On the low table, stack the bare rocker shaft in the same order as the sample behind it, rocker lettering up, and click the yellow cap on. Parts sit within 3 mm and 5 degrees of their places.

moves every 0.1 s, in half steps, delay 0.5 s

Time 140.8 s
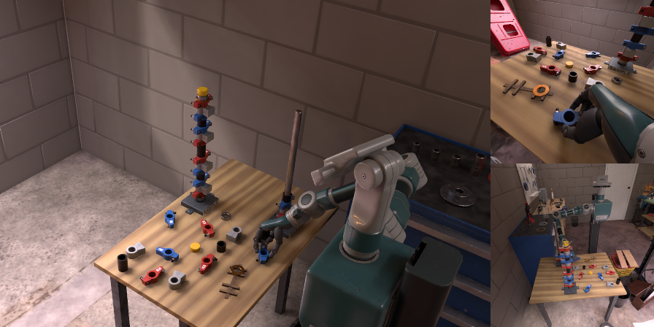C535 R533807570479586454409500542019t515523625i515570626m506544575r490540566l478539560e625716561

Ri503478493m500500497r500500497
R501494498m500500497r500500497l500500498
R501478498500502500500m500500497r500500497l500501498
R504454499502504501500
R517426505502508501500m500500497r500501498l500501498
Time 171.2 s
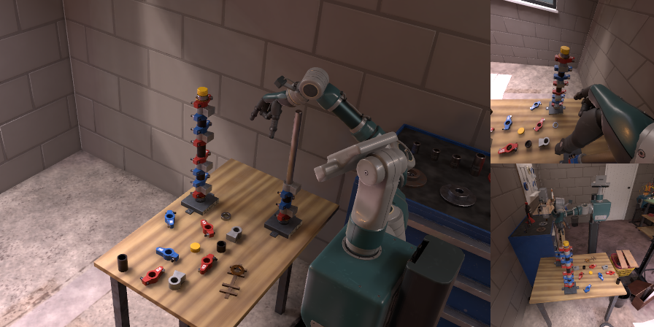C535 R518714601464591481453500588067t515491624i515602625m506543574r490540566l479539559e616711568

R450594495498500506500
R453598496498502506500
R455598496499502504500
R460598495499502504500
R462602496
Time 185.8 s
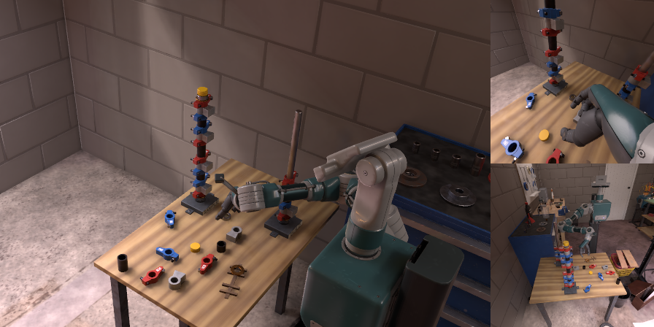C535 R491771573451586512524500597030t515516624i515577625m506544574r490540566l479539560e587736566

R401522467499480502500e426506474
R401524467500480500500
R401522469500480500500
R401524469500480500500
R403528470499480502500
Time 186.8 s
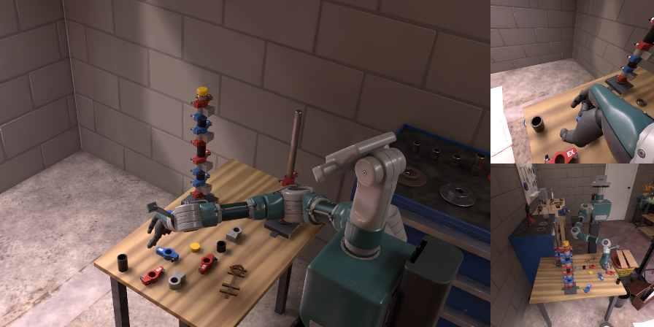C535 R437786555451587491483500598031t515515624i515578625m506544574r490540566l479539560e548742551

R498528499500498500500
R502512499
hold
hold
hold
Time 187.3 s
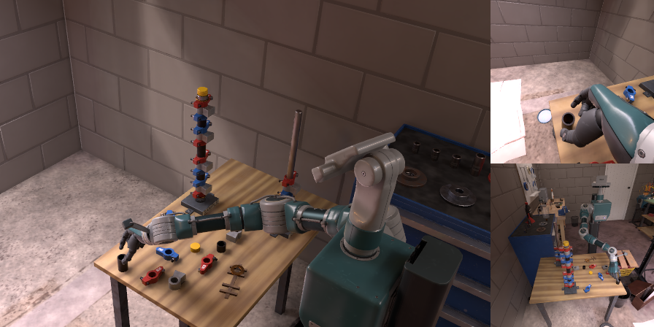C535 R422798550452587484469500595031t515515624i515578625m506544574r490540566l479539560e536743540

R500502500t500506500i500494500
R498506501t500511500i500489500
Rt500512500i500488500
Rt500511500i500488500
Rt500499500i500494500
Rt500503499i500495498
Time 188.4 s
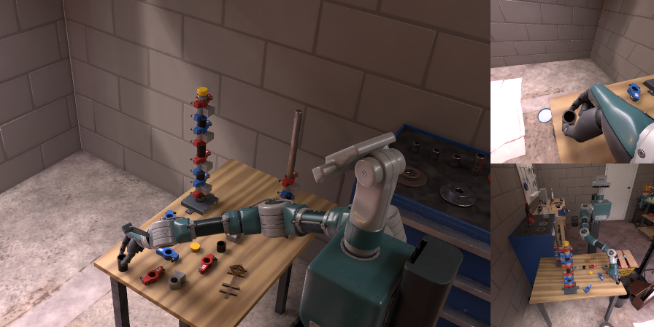C535 R422801551453587484468500595016t515524625i515566626m506543574r490540566l479539560e535744539

R501494498m500500497r500500497l500500498
R504478501499498502500m500500497r500500497l500500498
R511458505502496501500
R529438516502492501500m500500497r500501497l500501498
R545424525500490500500e550470561
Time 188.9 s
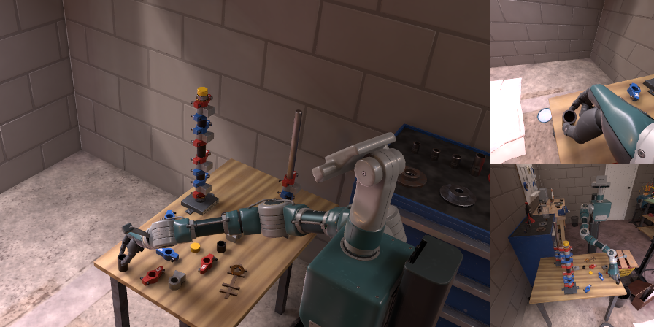C535 R422801551453587484468500595014t515526624i516566625m506544569r490540561l479540556e535744539

R559422534500488500500m500500497l500501498
R566424538500488500500m500501498r499501499
R570428540500490500500
R572430540500490500500
R572430540500490500500r500502499l500501499e575464545
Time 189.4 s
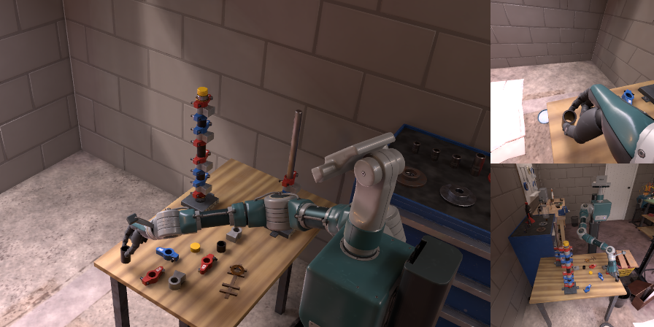C535 R429787555453587482463499593014t515526624i516566625m506544565r491541557l479541552e543740548

R574430542498492499500e574458541
R574432542498492499500e574460534
R574434542500492500500e573462528
R574434542500492500500
R574432542500492500500
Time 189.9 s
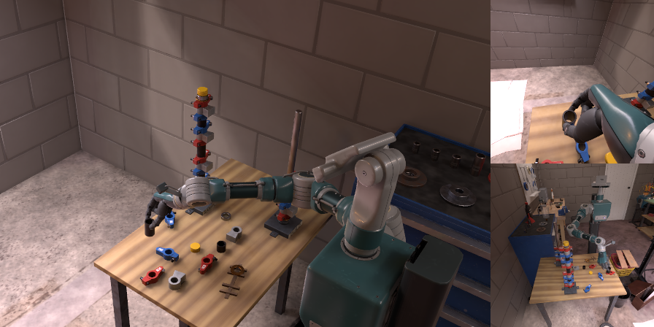C535 R446771565455586478455499590014t515526624i516566625m506545563r490542556l478541551e562732563

R574434542500492500500
R574434542501494498500
R573434544501494498500t504520495m500500499
R573434544500494500500
R574436542500494500500
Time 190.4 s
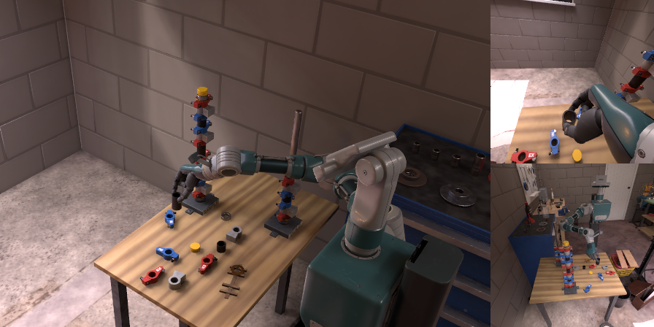C535 R468751579456586475449499586014t515526624i516566625m506545563r490543556l478542551e583722570

R572434542500494500500
R571436544500494500500
R572436546
R573436544500496500500
R573434544500496500500
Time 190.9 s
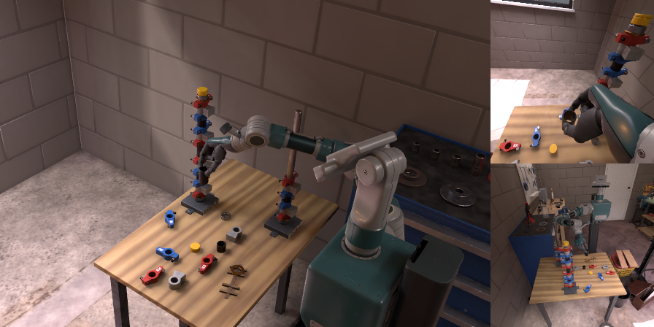C535 R485736590458586473445499583014t516527624i516566625m506545562r490543556l478542551e600714571

R574434542500496500500e531478494
R574436542501496498500e526478495
R576436541
R576438539500496500500
R578438535500496500500
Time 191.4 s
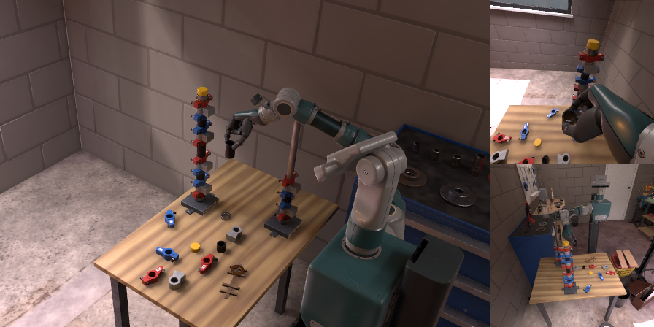C535 R507717604459586471441499581014t516527624i516566625m506545562r490543556l478542551e612709569

R580438532500496500500
R584438525500496500500
R586440519500494500500
R588442511501494498500
R588446505501492498500
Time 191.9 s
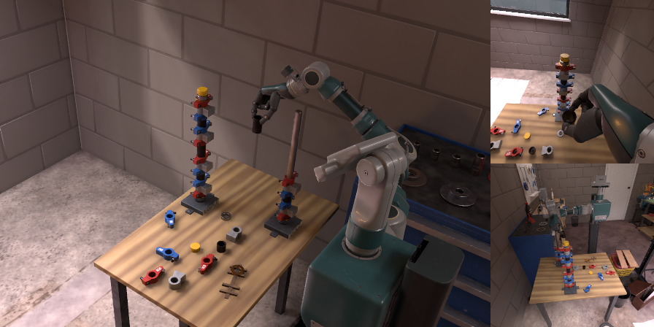C535 R525703614460586469439500579014t516527624i516566625m506545562r490543556l478542551e617704568

R580452495500492500500
R567462489500492500500
R538478481501494498500
R511490476501494498500
hold
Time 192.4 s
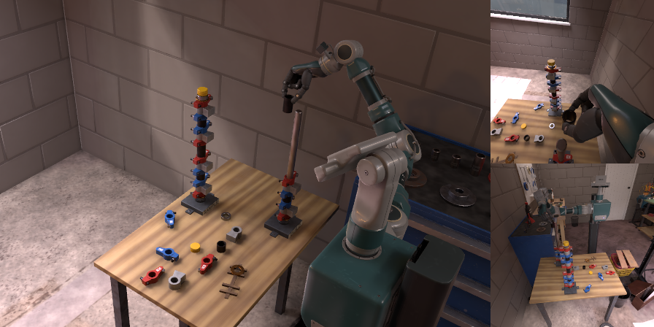C535 R548687620462586467434500576014t516527624i516566625m506545562r490543556l478542551e619700567

hold
R501498496
hold
hold
Rt501519494
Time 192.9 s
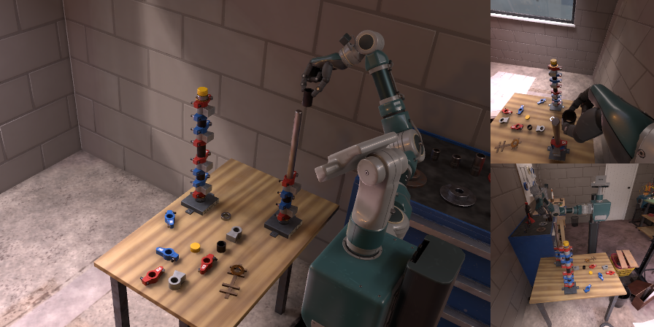C535 R557682616464587465430500572014t516527624i516566625m506545562r490543556l478542551e621699566

R494498492
R484498483
R476500475502500501500
R474504472
R479506478
R489506487
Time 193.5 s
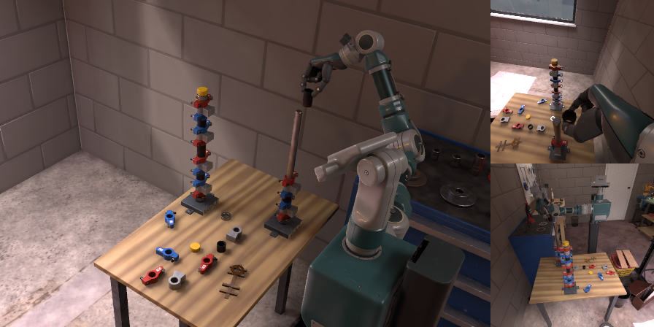C535 R557682616464586465430500572014t516527624i516566625m506545562r490543556l478542551e621699566

R496506493
R499508496
R499510496
R500514494
R502528494
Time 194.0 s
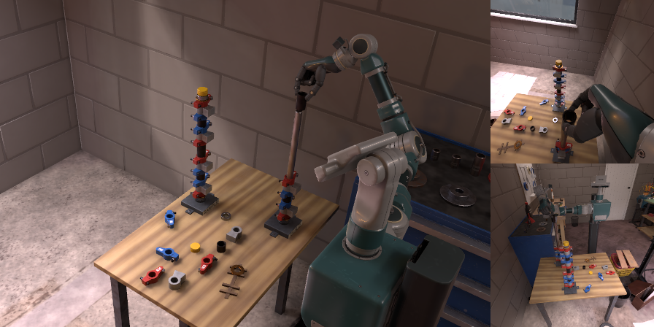C535 R551684611464587466430500572014t515527624i516566625m506545562r490543556l478542551e623700565

R501550496
R501574498
R501594496
R501606496
R501610496
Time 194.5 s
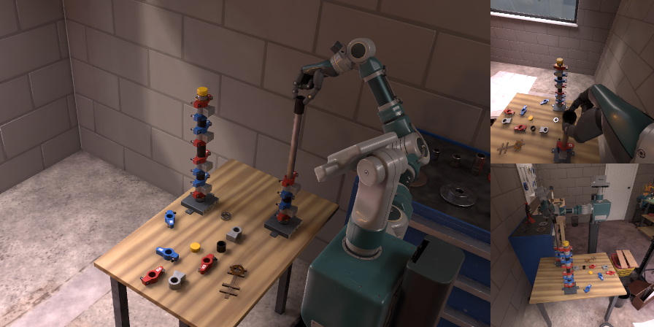C535 R551688611464587465430500572014t515527624i516566625m506545562r490543556l478542551e626702564

R499610498
R499610498e528500481
R501606498t503520494
R501600496
R499584496
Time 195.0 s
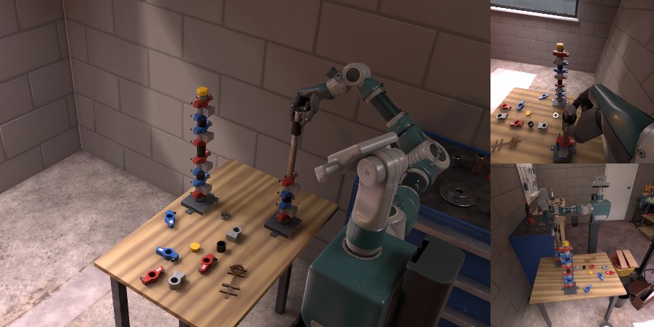C535 R551711611464587465430500572014t515527624i516566625m506545562r490543556l478542551e640702556

R499560496
R501536496
R501520496
R499510498
hold
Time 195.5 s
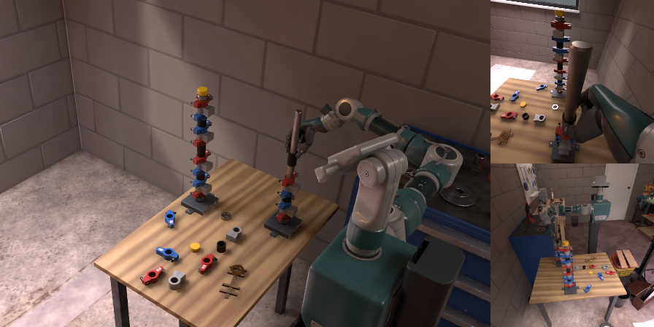C535 R551740611464587465430500572014t515526624i516566625m506545562r490543556l478542551e645702552

hold
R501500496t502515496i501485496
R501498496t501505499i500495499
Rt500499500i501500500
Rt500498500i501501500
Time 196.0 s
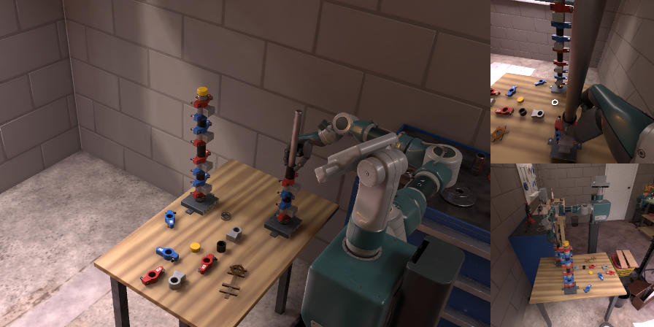C535 R551748611464586465430500572014t516526624i516566625m506545562r490543556l478542551e645702552

Rt500498500i501501500
R502496499t500498500i500502500
R510486509t500495500i500506500m500500502r500499501l500499501
R517472523t500490500i500511500m500499506r500499502
R505458545502502501500t499490500i499511500m500498507r500498506l501498505
R483446562m500499507r500499504l501499503
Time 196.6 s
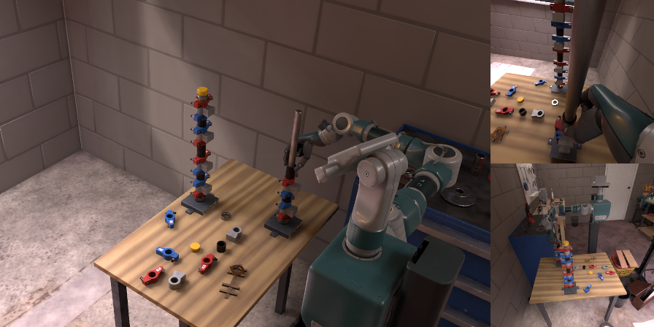C535 R551748611464587465430500572018t516524624i516568626m506545562r490543556l478542551e645702552

R453440560501502498500t500497500m500500506r500497504l501499506
R430436543501502498500r500498503l500499504e420516551
R419430516r500499503l500499504e429504541
R419424493502504501500m500500501r500500502e435496532
R422426475r500500502e446496525
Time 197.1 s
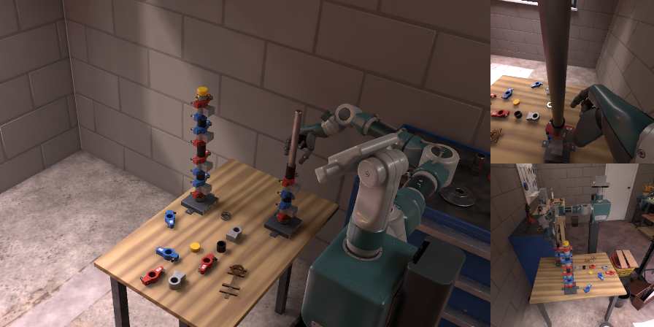C535 R552739620463587466431499573033t515513624i515580626m506543570r490541560l479540554e640704556

R419434462500504500500r500501502
R416450449500504500500
R415466440
R415488432500502500500
R416508426
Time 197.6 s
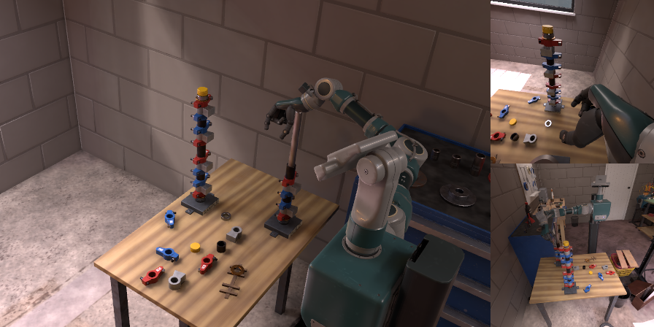C535 R530719623463587467433499574035t515512624i515581626m506543574r490539565l478539559e621705566

R423528425500502500500
R428542427e484502506
R432552430499502502500e484502504
R434556430
R438562432
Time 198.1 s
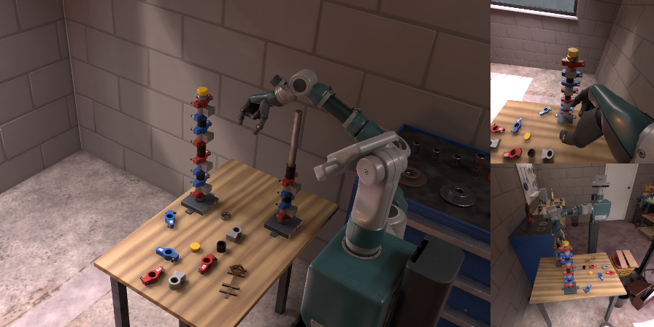C535 R507716607463587468435500576035t515512624i515581626m506543574r490540566l478539559e611705570

R440566432
R443568435
R443570435
R445572436
R447574436500502500500
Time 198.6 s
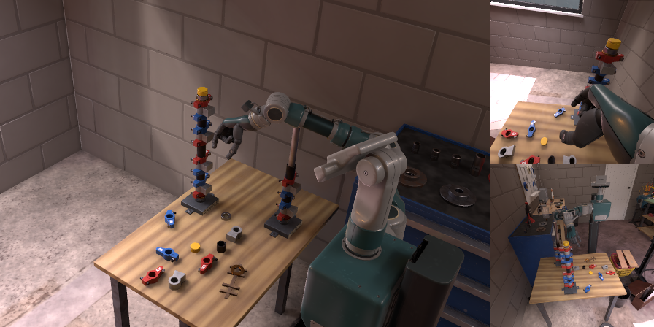C535 R490729591462587468436500577035t515512624i515581626m506543574r490540566l478539559e604707571

R447574436e453530498
R448576438e452532495
R448576438e448536492
R450580441499502502500e447544488
R452580441e448548484
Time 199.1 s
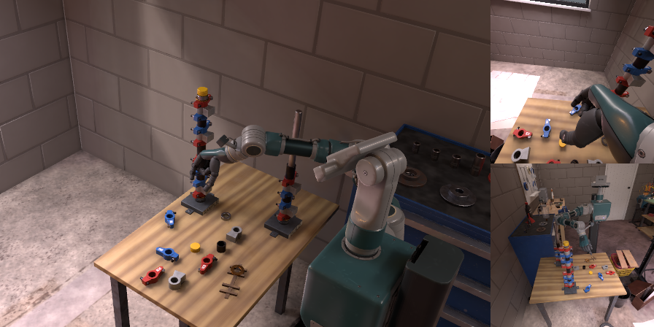C535 R475749574462587468436500577035t515512624i515581626m506543574r490540566l478539559e593715571

R453580442e443546481
R453582442
R453584444
R456586447
R462586450
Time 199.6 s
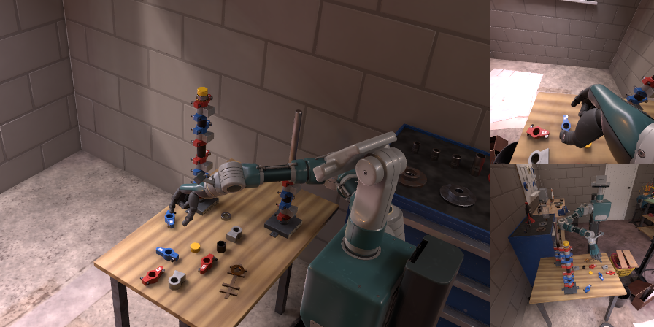C535 R461770558461586468437500577035t515512624i515581626m506543574r490540566l478539559e578725569

R469582461500502500500e460546464
R479574471e469538469
R490558485e483530477
R498542493e492522483
R499518498e496510493
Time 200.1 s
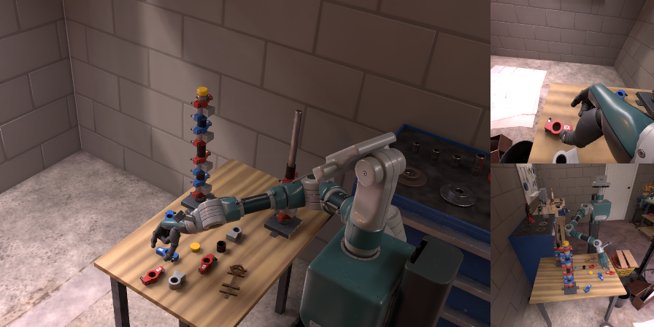C535 R449793544461587468437500577035t515512624i515581626m506543574r490540566l478539559e564739561

R501506498e499504498
hold
hold
R502502501t500506500i500495500
R501504502t500511500i500489500
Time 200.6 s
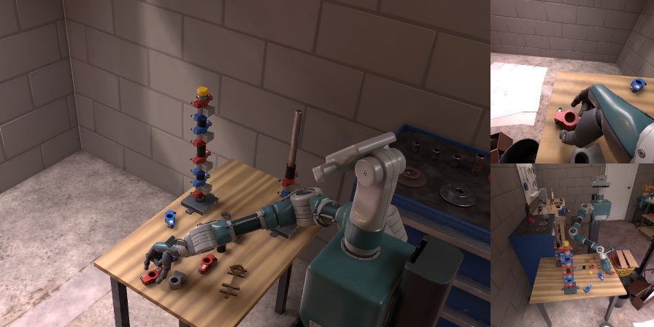C535 R446807541461586468437500578035t515512624i515581626m506543574r490540566l478539559e560746555

Rt500512500i500488500
R501500498t500511500i500487500
Rt500509500i500493500
Rt500503499i501494498
Rt501511496i502485495m500500498r500500498l501500498
Rt502519494i504477492m500500497r500500497
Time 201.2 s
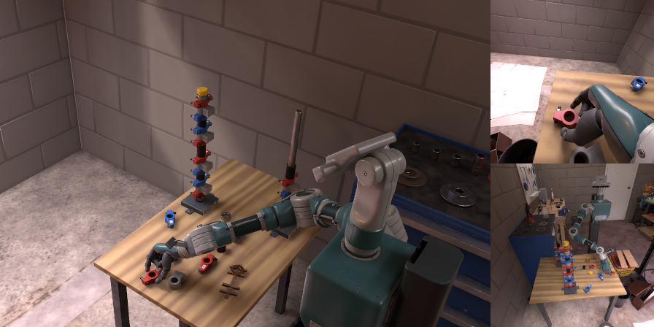C535 R446808541461586469437500578021t515521624i515572626m506543574r490540566l478539559e560747555

Rt502522494i503478493m500500497l501500497
Rt502523494i503478493m500500497r500500497
Rm500500497r500500497l501500497
R501494498m500500497r500500497
R504478501m500500497r500500497l500500498
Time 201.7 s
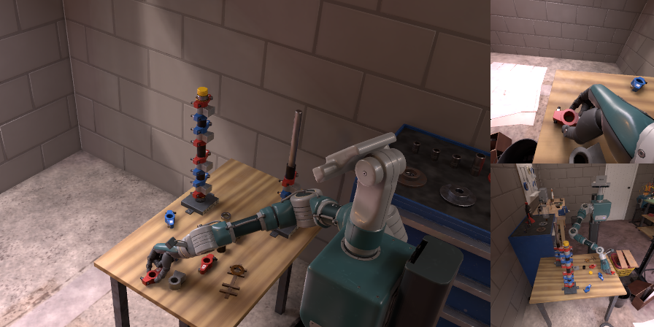C535 R446808541461586469437500578017t515523624i516567625m507543572r490540564l479539558e560747555

R511458507m500500497r500500497l500500498
R525434521
R539418533m500500497r499501498l500501498e541450540
R549410542500498500500e551440543
R552412545e558442538
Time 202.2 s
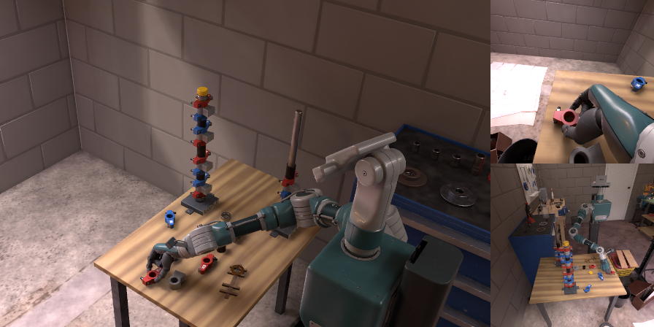C535 R447806541461586468437500578017t515523624i515567625m507543567r491540560l479539554e560746556

R554416546500498500500m500501499r500501499l500501499e560446533
R554416546e561444529
R554416547
R555416550500498500500r500502499l500501500
R557418549
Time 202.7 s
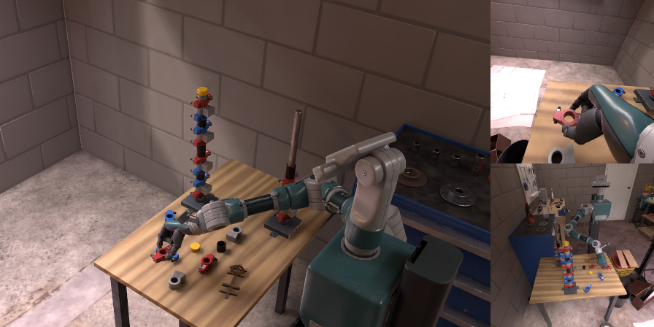C535 R458784552461586468437500578017t515523624i515567625m507543564r490541557l479540552e572734565

R557418549
R555418548
R555418550
R557420550
R559420549501498498500
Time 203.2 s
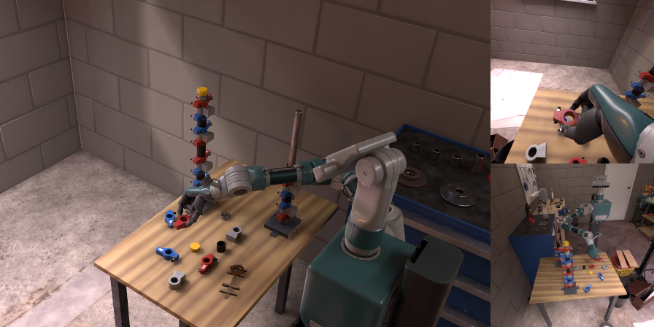C535 R471764564461586468436499577018t515523624i515567625m507544563r490543556l478542551e589720571

R559420549
R559422551
R561422551
R563422552e538476491
R563424552
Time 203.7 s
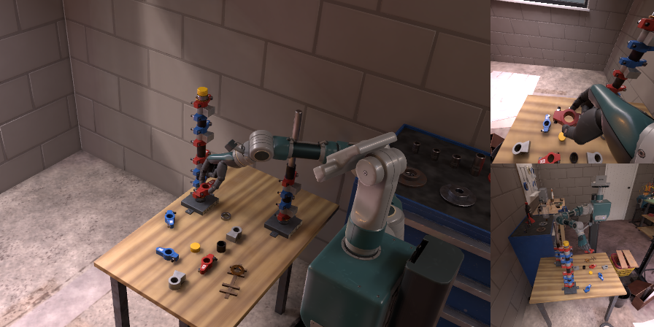C535 R487743578461586468436500577018t515523624i515567625m507544563r490543556l478542551e604711571

R563426552
R565430553
R567430553
R568432554
R571434552
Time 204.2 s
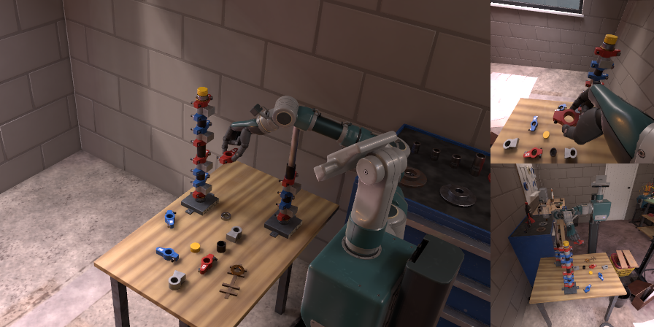C535 R503722593461586468435500576018t515523624i515567625m507544563r490543556l478542551e615705568

R573440553
R577444552
R582446549502498501500
R588452542502496501500
R595460534501494498500
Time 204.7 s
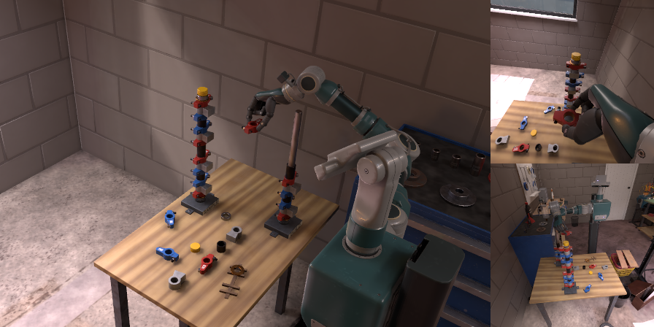C535 R523703610462586468435500576018t515523624i515567625m507544563r490543556l478542551e618702567

R599468524501494498500
R593478508500492500500
R581486493500490500500
R548496482501492498500
R519502476501496498500
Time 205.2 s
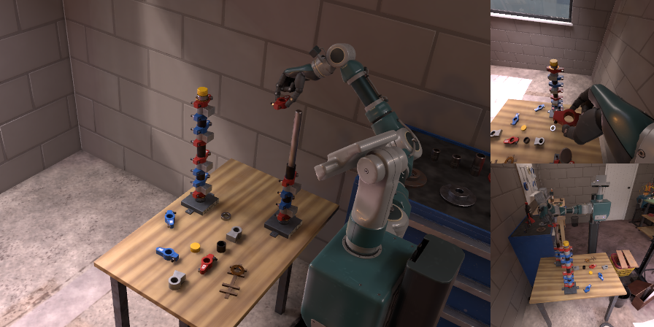C535 R544691622462586467433500574018t515523624i515567625m507544563r490543556l478542551e619699567

R503502482
R500500492500498500500
hold
hold
R482498481
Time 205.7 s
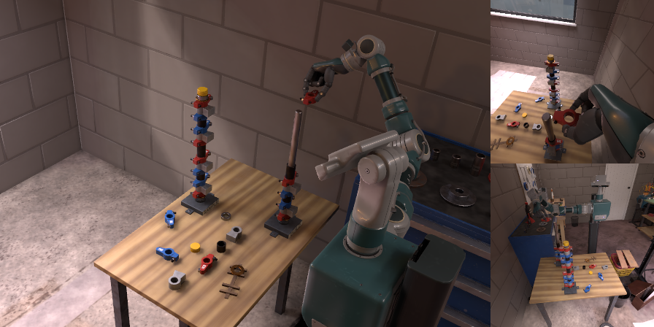C535 R561689621465587464429500570018t515523624i515567625m507544563r490543556l478542551e625699564

R466498466
R458502458
R461508461
R472510472
R486508484
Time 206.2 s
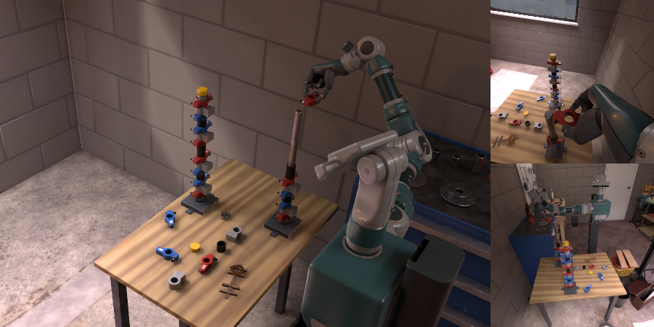C535 R560689619465586464428500569018t515523624i515567625m507544563r490543556l478542551e626699564

R496506493
R500508494
R501512496
R501518496
R499540498
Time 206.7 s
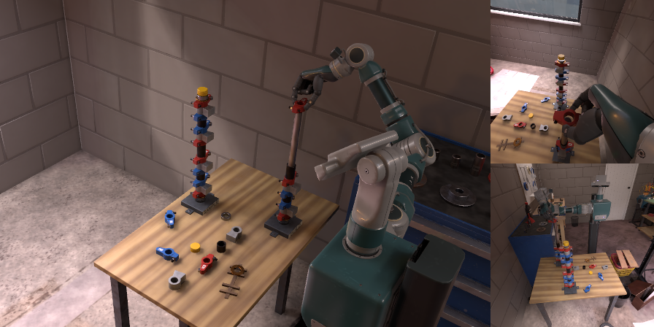C535 R551691611465587464428500569018t515523624i515567625m507544563r490543556l478542551e628700563

R499560498500502500500
R501584498
R501602496t502524493m500501500e545510473
R499610496500502500500e540510475
R499608498e532508480
